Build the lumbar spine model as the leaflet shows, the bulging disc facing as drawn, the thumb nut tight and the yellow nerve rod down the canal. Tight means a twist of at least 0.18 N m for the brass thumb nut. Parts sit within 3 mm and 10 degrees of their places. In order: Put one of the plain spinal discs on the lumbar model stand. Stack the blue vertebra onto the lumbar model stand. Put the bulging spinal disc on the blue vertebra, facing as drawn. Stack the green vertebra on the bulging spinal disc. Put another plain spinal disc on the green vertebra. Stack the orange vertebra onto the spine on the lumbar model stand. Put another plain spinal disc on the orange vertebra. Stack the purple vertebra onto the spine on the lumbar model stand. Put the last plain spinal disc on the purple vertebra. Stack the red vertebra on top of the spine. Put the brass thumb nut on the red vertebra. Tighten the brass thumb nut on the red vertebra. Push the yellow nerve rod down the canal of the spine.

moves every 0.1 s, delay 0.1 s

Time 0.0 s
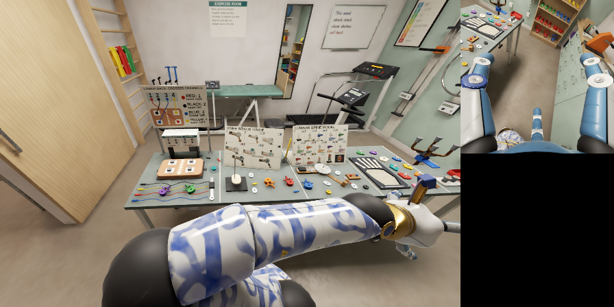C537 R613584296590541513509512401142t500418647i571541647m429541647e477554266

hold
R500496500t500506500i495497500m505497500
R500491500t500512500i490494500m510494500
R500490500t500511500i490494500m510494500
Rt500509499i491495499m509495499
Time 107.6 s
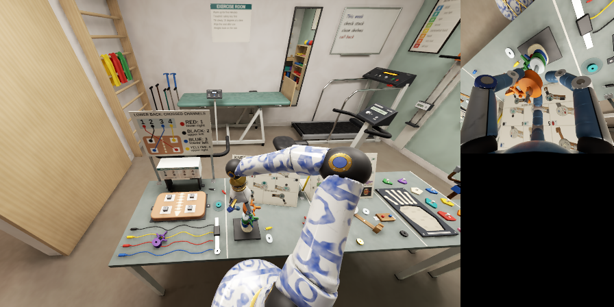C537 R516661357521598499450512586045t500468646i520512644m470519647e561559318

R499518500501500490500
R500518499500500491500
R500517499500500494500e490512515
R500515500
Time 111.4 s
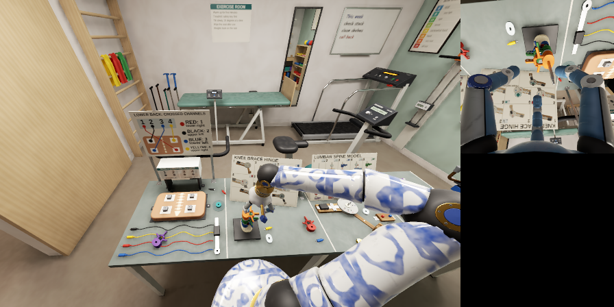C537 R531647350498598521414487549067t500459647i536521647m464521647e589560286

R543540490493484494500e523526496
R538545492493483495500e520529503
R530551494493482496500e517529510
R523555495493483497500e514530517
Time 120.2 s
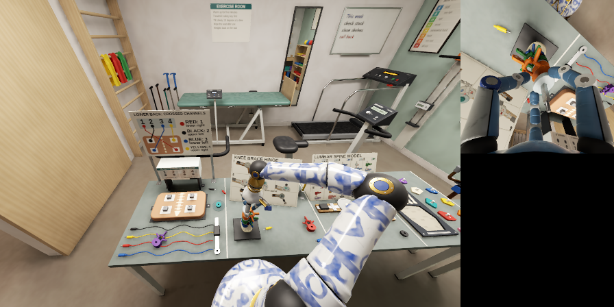C537 R523664358493600499401493491039t500478644i529512646m472510646e588575311

R500509500
R500506500
R500504500
hold
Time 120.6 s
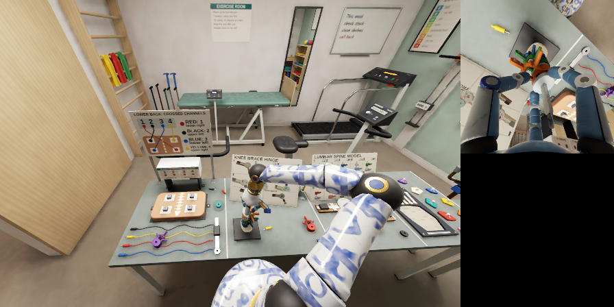C537 R523667358493600499401493491039t500478644i529512646m472510646e588576312

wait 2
Rt500499500i489498497m510498497
Rt500493502i495501499m504501499
Rt500486503i502505501m497506501
Rt500485503i505507501m494507501
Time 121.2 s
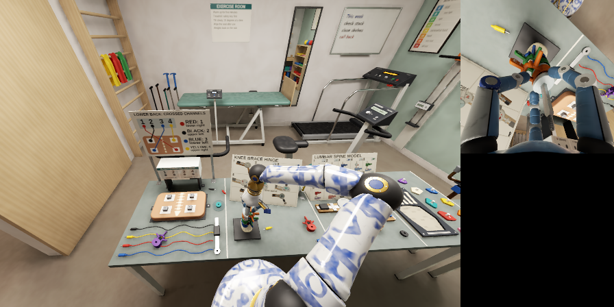C537 R523667358493600499401493491043t500474645i529512646m471510646e588576312

Rt500490501i505507501m494508501
Ri503505500m496507500
Ri501502500m499504500
Rm500501500
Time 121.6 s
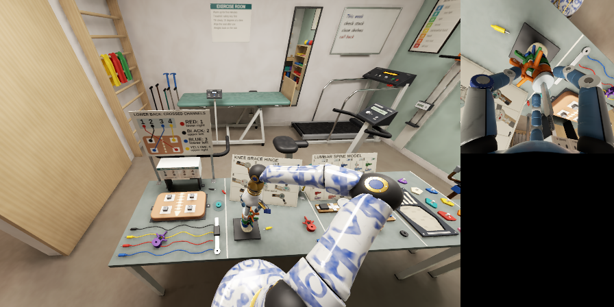C537 R523667358493600499401493491061t500462647i533519647m466518647e588576312

Ri500499500
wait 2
R504489500
R510478501
R520471502e511493480
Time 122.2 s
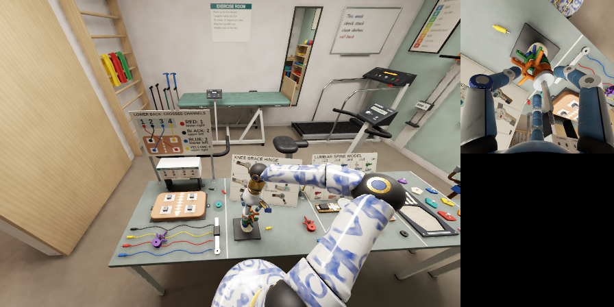C537 R524664358493600499401493491062t500461646i534519647m466519647e588575311

R523469502501501500500t500497500i502502500m498502500
R505467498504509501500t500496500i503502500m497502500
R479465493506518502500i503502500
R460467490508522503500
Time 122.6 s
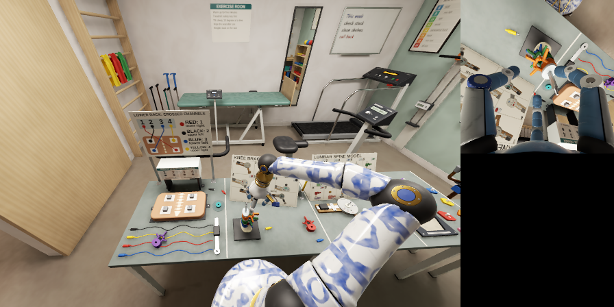C537 R526649357491599506400491504067t500458646i536521647m464521647e589567300

R453471489508523505500e472467488
R449475488508524506500e469468489
R447479488508525508500e463469490
R445489488505525509500
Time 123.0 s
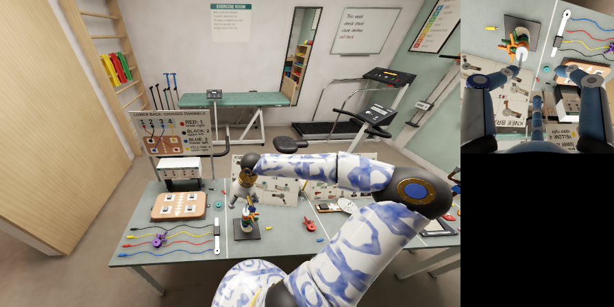C537 R505638353489597522408482536069t500458646i537521647m463521647e575552295

R444501488503525511500
R446514489500525511500
R449524490497524512500
R452531491495523512500e449493516
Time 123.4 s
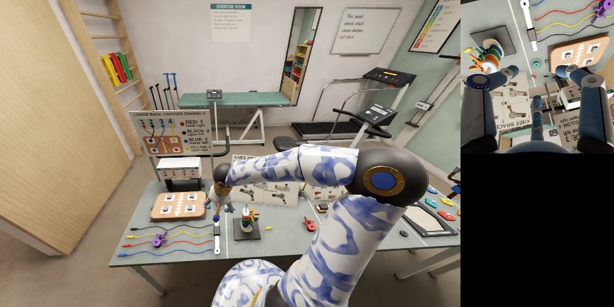C537 R482642349485595528430470565069t500458646i537521647m463521647e552542295

R454533491494522512500e455502523
R454534491494521511500e457507527
R454534491493521511500
R453535491493521510500
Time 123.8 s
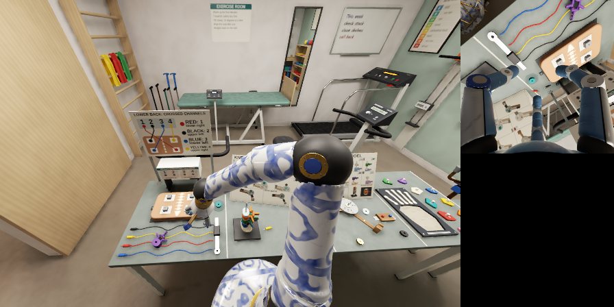C537 R465655346480595526455468583069t500458646i537521647m463521647e538543303

R454535491492522509500
R452534490492522506500e452523524
R451533491492522504500e452528523
R450532491492522501500e450532521
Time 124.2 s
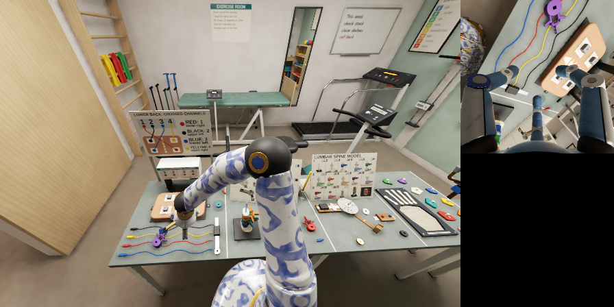C537 R443671342479595521490476597069t500458646i537521647m463521647e513554316

R449530491492523498500e448536517
R447528491493524495500e445542513
R446528492494524493500
R447527492494523492500
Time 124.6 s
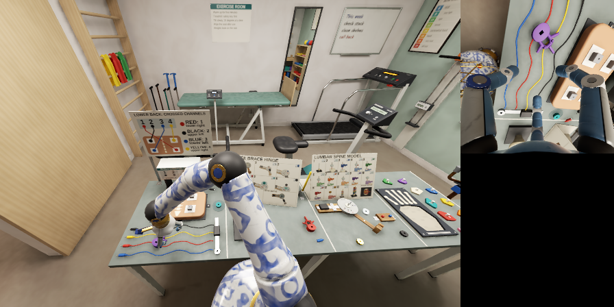C537 R424682339489598517519485597069t500458646i537521647m463521647e497566322

R450526492495522492500
R459522493497518493500
R471517494499513495500
R485509497500507498500
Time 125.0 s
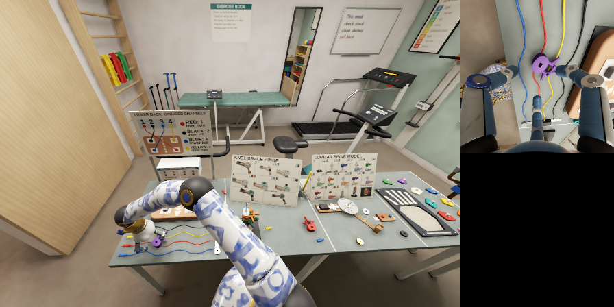C537 R405692335505599510546488588069t500458646i537521647m463521647e473590319

hold
hold
hold
R500511500
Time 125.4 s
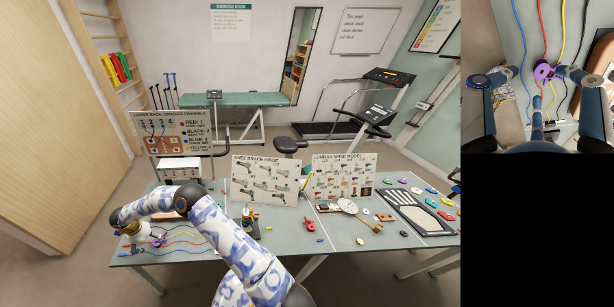C537 R404693335506599511548488587069t500458646i537521647m463521647e472592318

R501521501500501500500
R500522501e497515503
R500517500e499512503
R501514500
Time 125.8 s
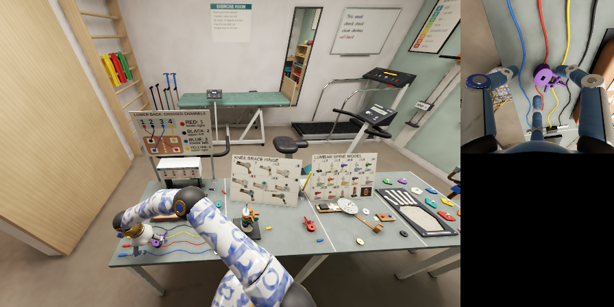C537 R404701335506599510548488587069t500458646i537521647m463521647e470597319

R500514500
R500513500
R500513500
R500508500
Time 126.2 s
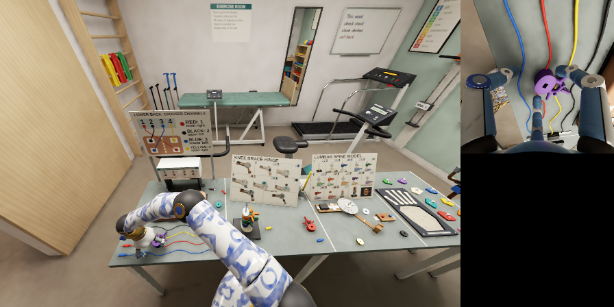C537 R404707335506599511548488587069t500458646i537521647m463521647e469601319

hold
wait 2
Rt500503500i498499500m502499500
Rt500508500i493496500m507496500
Rt500512500i490494500m510494500
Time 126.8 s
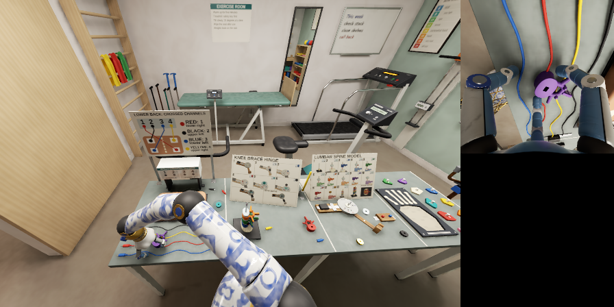C537 R404708335506599511548488587067t500459646i536521647m464521647e469601318

Rt500512500i489494500m510494500
Rt500512500i489494500m510494500
Rt500509500i498500499m502500499
Rt500500499i494498498m506498498
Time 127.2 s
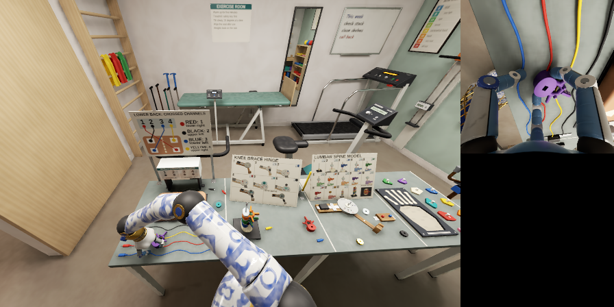C537 R404707335506599511548488587045t500474647i529515648m470515648e469601319

Rt500500498i490496496m510496496
Rt500502497i487494495m513494495
Rm513495496
Rt500502499
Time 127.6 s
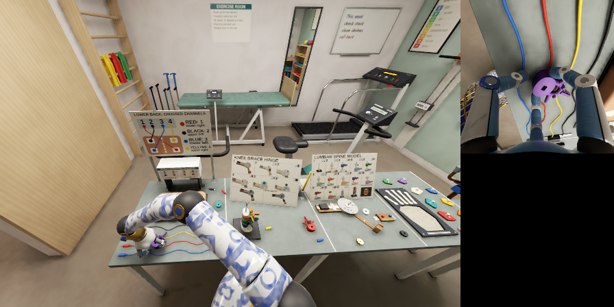C537 R404708335506599511548488587042t500477644i529513646m471512646e469601319

hold
hold
hold
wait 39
R500488500
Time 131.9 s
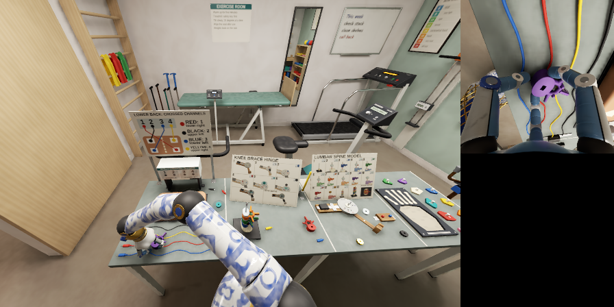C537 R404708335506599511548488587040t500478644i529512646m471512646e469601318

R501476500
R507468501501502501500
R514467502501504503500
R527466504502507506500e531454507
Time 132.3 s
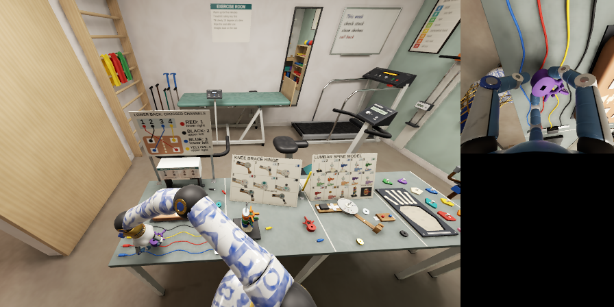C537 R407696336504599512551488585040t500478644i529512646m471512646e473590319

R540465505503510509500e541445505
R549465506503512510500
R552465507502513511500
R552465507501513511500
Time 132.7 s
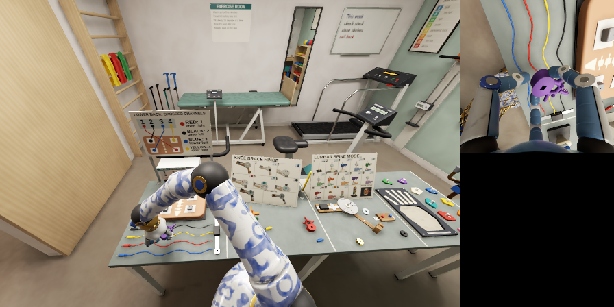C537 R424682338491598517565493576040t500478644i529512646m471512646e491567318

R552465507501513511500
R551466507501513509500e549459476
R551467507500513507500
R551468508499513505500
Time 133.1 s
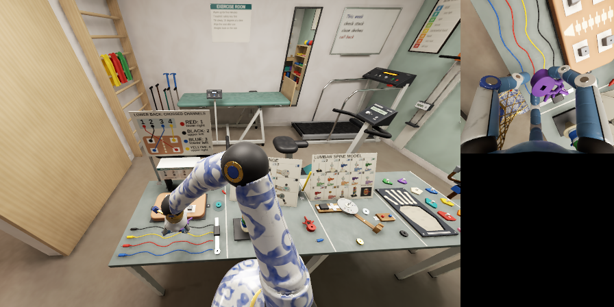C537 R445667341480596522578502562040t500478644i529512646m471512646e511548307

R552469509498513502500
R552471510497513499500
R553472510496514496500
R552472510495514495500
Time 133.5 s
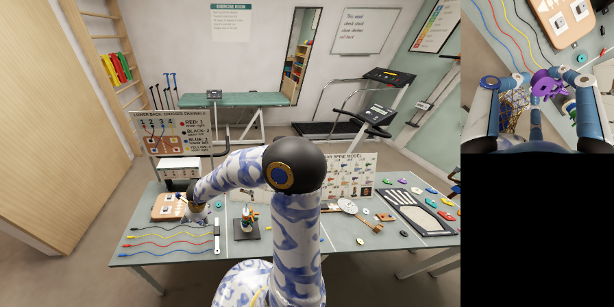C537 R464656344482596522587505549040t500478644i529512646m471512646e524541298

R552472510495514494500
R553473510496514494500
R553473509497514493500
R554474509496514493500
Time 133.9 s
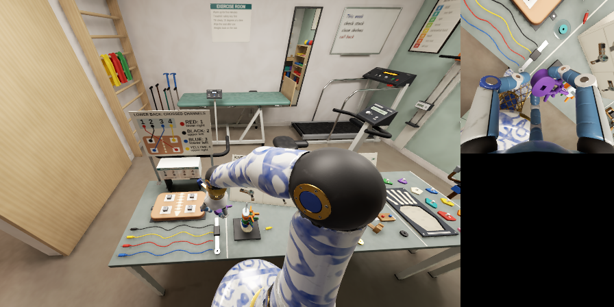C537 R490643348494598519596500528040t500478644i529512646m471512646e529535279

R553476510494514492500
R550485510492514491500
R545493509491512489500
R534498507491509490500
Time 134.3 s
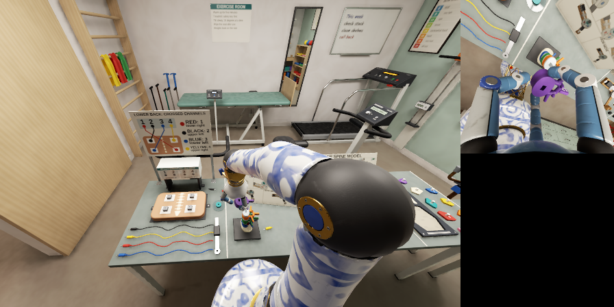C537 R508637351506599510599492511040t500478644i529512646m471512646e530535276

R523500505493506493500e513504521
R512501503496503496500
hold
hold
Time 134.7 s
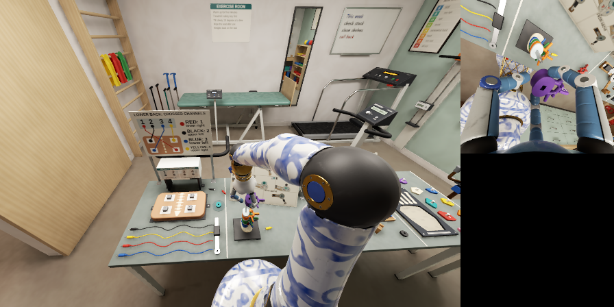C537 R517637352515599501599485505040t500478644i529511646m471512646e534536284

hold
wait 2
R500499500
R500501502
R498508508500500499500
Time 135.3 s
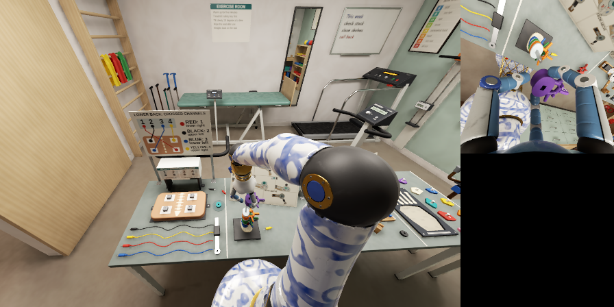C537 R517637352515599501599484505040t500478644i529511646m471512646e535536285

R496514513499500498500
R496515512499500498500
R498512507500500498500
R499508502
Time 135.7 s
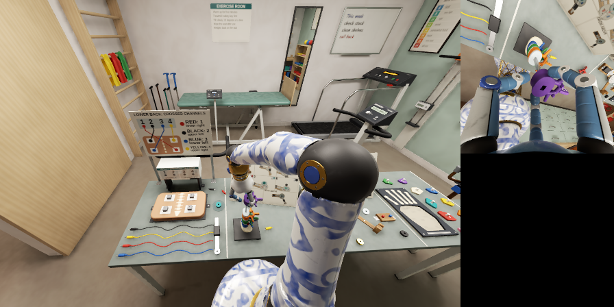C537 R516643356518598500598482505040t500478644i529511646m471512646e537539294

R500506500
R500506500
R500506500
R500505500
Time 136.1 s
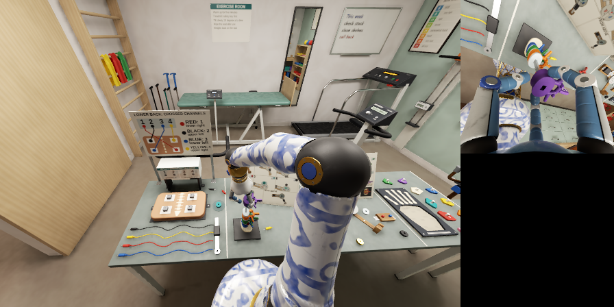C537 R516646357519598500598481505040t500478644i529511646m471512646e537540296

R500504500
R500503500
hold
hold
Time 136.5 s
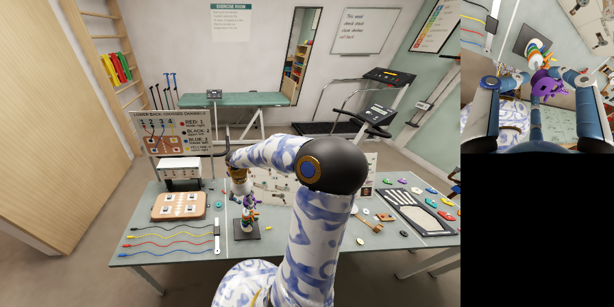C537 R516647357519598500598481505040t500478644i529511646m471512646e537540297

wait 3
R500504500
R500509500
R500512500
R500513499
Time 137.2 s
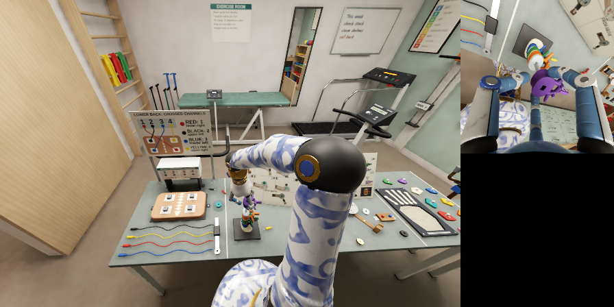C537 R516650357519598500598481505040t500478644i529511646m471512646e538541299

R500519499
R500525500500500501500i487498497
R500523500
R500517499e504507512
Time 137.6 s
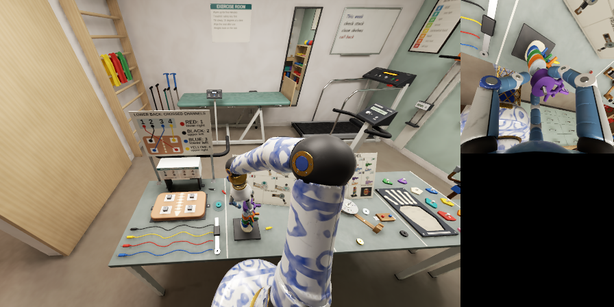C537 R516658357518598500598482505040t500478644i529511646m472511646e538544304

R499512499
R500509499
hold
hold
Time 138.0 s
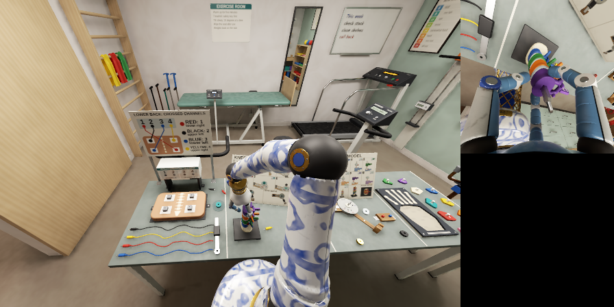C537 R516663357518598500598482505040t500478644i530511646m472511646e539546307

hold
Rt500498501i489498497m509498497
Rt500492502i496501499m503502499
Rt500485502i503506500m496506500
R500500500t500485502i505507501m493508501
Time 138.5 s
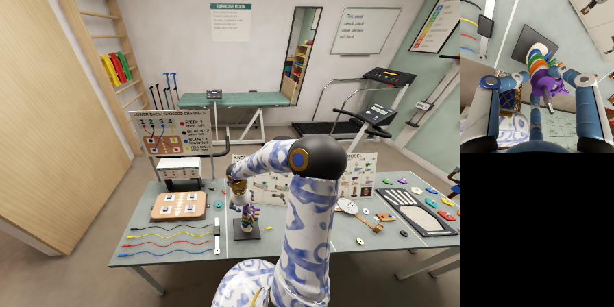C537 R516663357518598501598482505045t500473645i531512646m471512646e539546307

Ri505507500m493508501
Ri503505501m496504501
Ri501503500m499501500
Ri499501500
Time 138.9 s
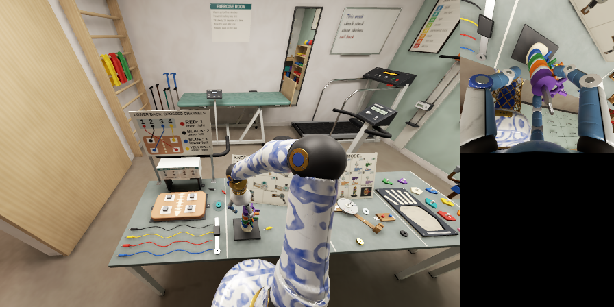C537 R516663357518598501598482505064t500461646i535520647m465520647e539546307

hold
hold
R496490500
R491480499
R482473499
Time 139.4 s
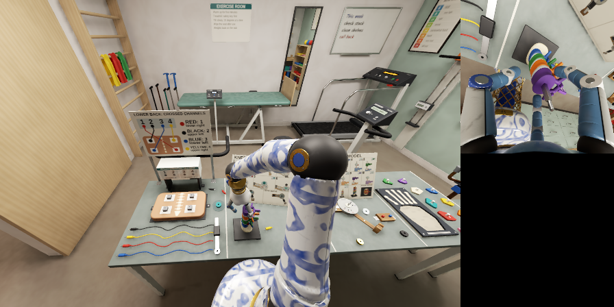C537 R514659357518598501598482505064t500461646i534520647m465520647e538544305

R476471498t500498500i501500500m499501500
R479471492504500504500
R486471485508499508500
R497475480510499511500
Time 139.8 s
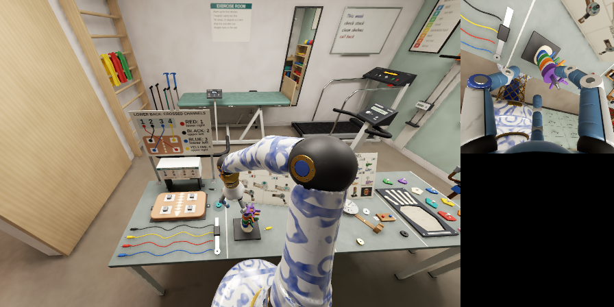C537 R506647353513599507599487505066t500459646i535520647m465521647e535539292

R504481481511499511500
R508486482511500510500
R508487484510500510500
R507489487508500508500
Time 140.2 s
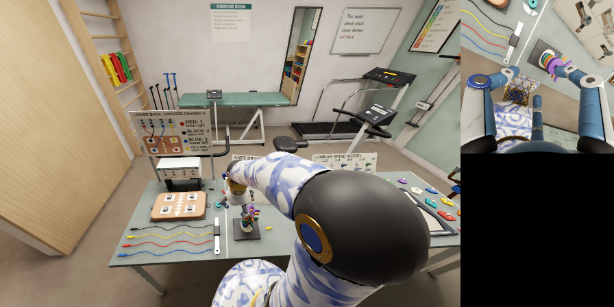C537 R507640346497597522600502505066t500459646i535520647m465521647e524534265

R505491492506500506500e484503468
R502495496e491502484
R501498499501500501500
hold
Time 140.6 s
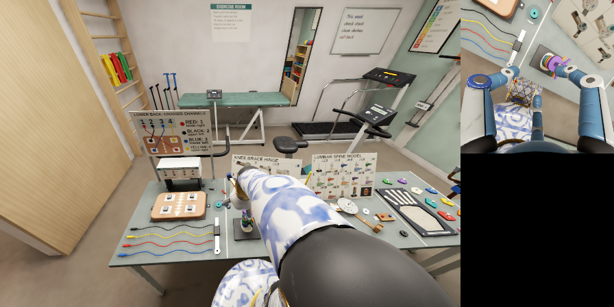C537 R508637344492596528600507506066t500459646i535520647m465521647e520535256

hold
hold
B500496500
B501488500
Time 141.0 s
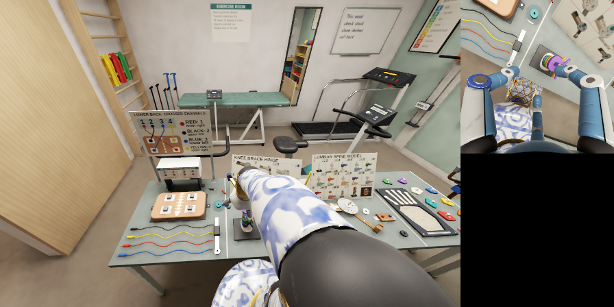C537 R508637344492596528600507506066t500459646i535520647m465521647e520535256

B502477500
B502468500
B503461500
B504454500
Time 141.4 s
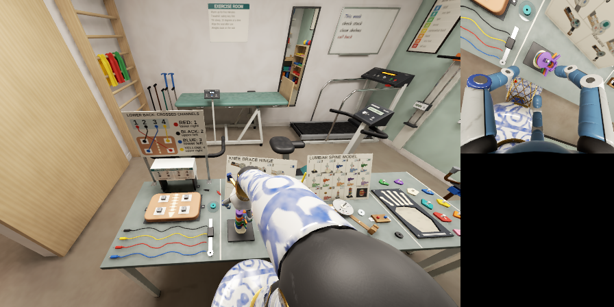C537 R508637344492596528600507506066t500459646i535520647m465521647e520535257

B504448500
B504444500
B504441501
B504440501
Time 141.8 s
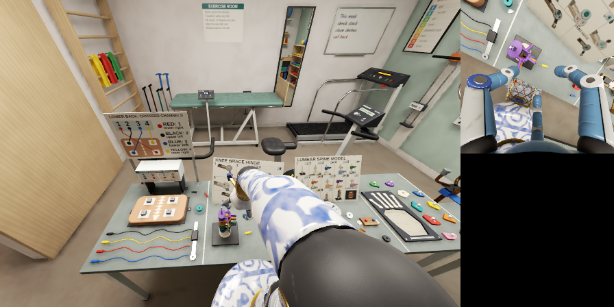C537 R508637344492596528600507506066t500459646i535520647m465521647e520535256

B504440500
B504442500
B504446500
B504452500
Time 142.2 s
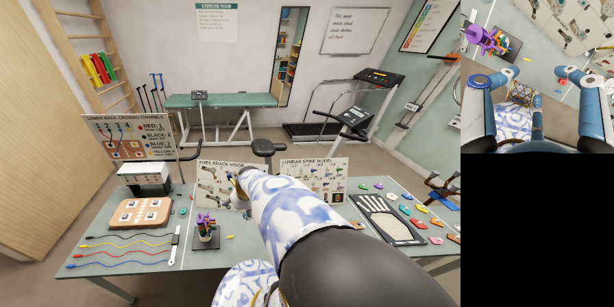C537 R508637344492596528600507506066t500459646i535520647m465521647e519536256

B503459500
B502467500
B501475500
B501484500
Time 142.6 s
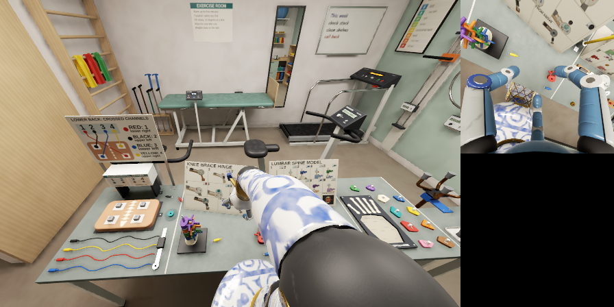C537 R508637344492596528600507506066t500459646i535520647m465521647e518535256

hold
hold
hold
hold
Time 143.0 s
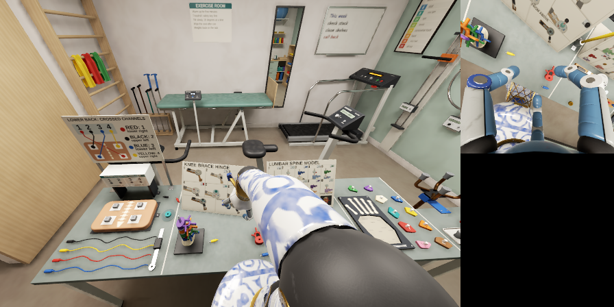C537 R508637344492596528600507506066t500459646i535520647m465521647e520535256

hold
hold
R512503502500502499500
R526507505500505499500
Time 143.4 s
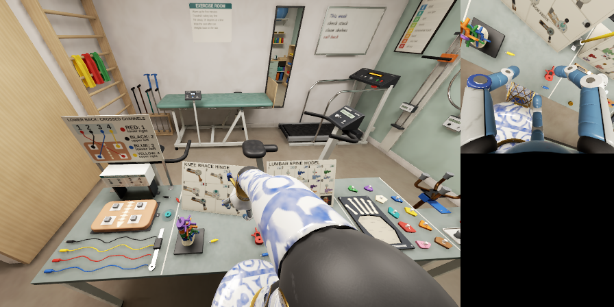C537 R508637344492596528600507506066t500459646i535520647m465521647e520535256

R541512509500508498500
R550515511501509497500
R555516512501510497500
R557516512501511497500
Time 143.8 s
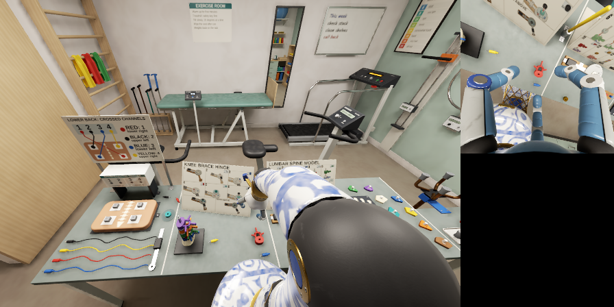C537 R529644349498596529600504493066t500459646i535520647m465521647e525534265

R558516512501511497500
R557517512501511497500
R557519512501511498500
R556520512500510499500
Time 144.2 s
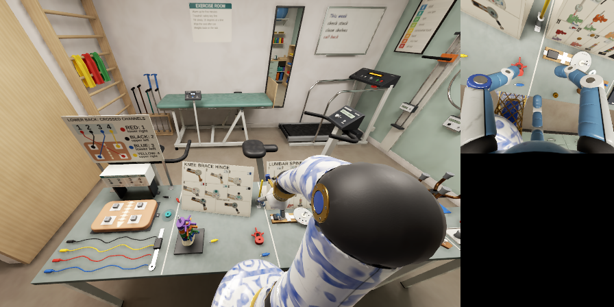C537 R554652354506595529597501477066t500459646i535520647m465521647e537535277

R556522512499510500500
R556523513498511501500
R556524513497511502500
R556525513496510502500
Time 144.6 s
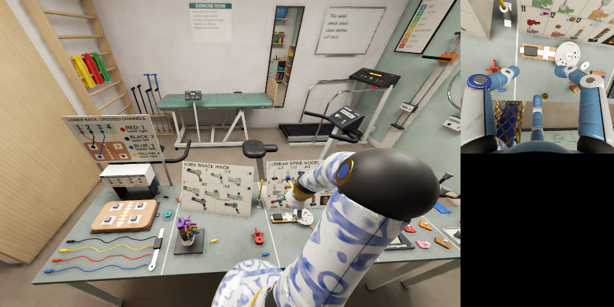C537 R577662358507597525593503463066t500459646i535520647m465521647e554541290

R556525513497510501500
R556525513497511501500e537527524
R556525513497511501500e537530523
R557526513497511501500e535532522
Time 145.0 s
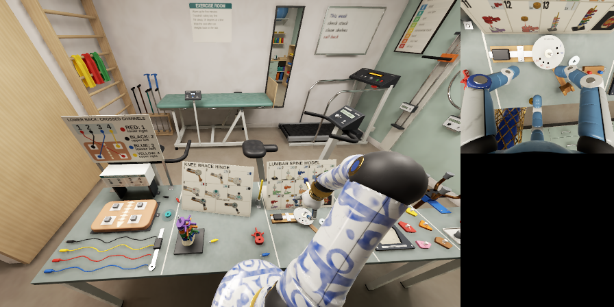C537 R600672363507598518586503450066t500459646i535520647m465521647e570552301

R556526513496510501500e532535522
R555528513496510501500e531540522
R549531512494511502500
R540534510493511504500
